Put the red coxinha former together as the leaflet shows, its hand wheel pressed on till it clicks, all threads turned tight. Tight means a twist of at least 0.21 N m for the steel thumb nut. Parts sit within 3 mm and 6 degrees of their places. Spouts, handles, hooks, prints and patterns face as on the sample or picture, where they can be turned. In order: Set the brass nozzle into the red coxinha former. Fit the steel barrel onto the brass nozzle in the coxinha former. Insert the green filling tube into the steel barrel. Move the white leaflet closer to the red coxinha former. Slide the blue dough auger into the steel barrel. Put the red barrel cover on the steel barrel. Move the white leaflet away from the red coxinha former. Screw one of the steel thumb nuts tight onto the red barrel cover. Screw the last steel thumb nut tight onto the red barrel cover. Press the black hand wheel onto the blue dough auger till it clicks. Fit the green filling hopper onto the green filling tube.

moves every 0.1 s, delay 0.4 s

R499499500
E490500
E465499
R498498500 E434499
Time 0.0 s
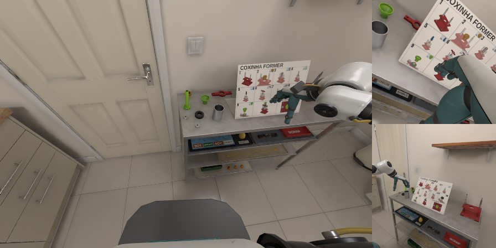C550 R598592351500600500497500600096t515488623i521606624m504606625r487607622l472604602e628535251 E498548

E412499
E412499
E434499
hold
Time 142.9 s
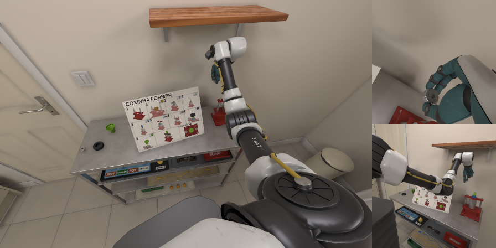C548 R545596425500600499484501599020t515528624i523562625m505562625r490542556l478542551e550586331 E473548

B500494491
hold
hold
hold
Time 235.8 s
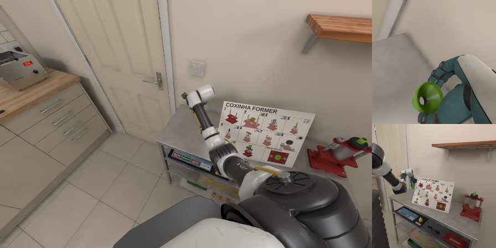C548 R524636411500600501498499600048t515511624i524574625m507574625r490540557l479541551e542613312 E473548

R513455463499493500500
R513455462499493500500
R512456464499494500500
R511460467499495500500
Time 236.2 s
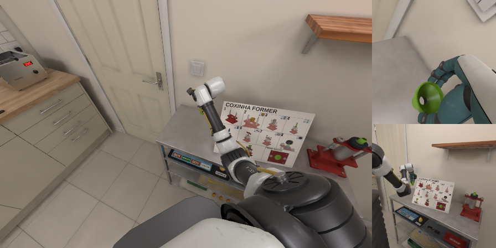C548 R529620398500600501490499599048t515511624i524574625m507574625r490541556l478541551e555614309 E473548

R509467473499495500500
R507474479
R503483486500498501500
R500490493500499501500
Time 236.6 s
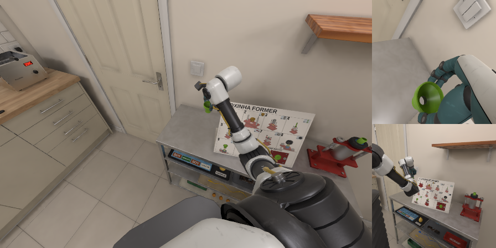C548 R534603384500600501481499598048t515511624i524574625m507574625r490543556l478541551e574606309 E473548

hold
hold
hold
hold
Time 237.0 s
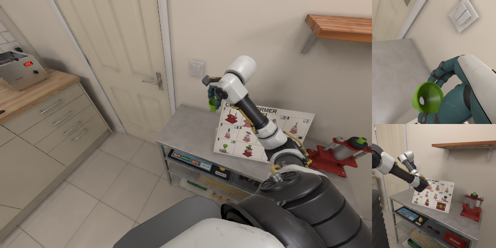C548 R537595376500600501477499597048t515511624i524574625m507574625r490543556l478541551e589595308 E473548

hold
R498499501
hold
hold
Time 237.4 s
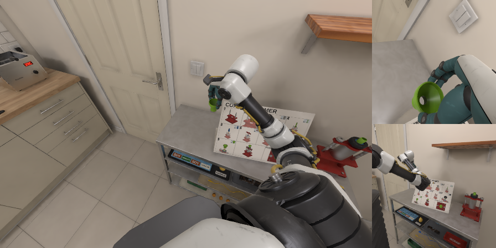C548 R537595376500600500477500597048t515511624i524574625m507574625r490543556l478541551e590594308 E473548

hold
hold
B499497494
B498493482
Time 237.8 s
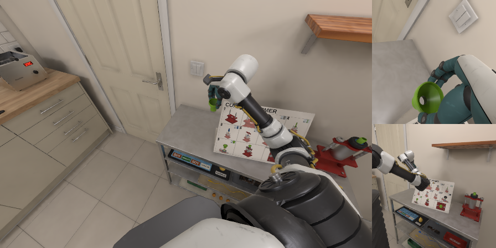C548 R537595377500600500477500597048t515511624i524574625m507574625r490543556l478541551e589595308 E473548

B497488469
B496483457
B495479445
B494475436
B493472428
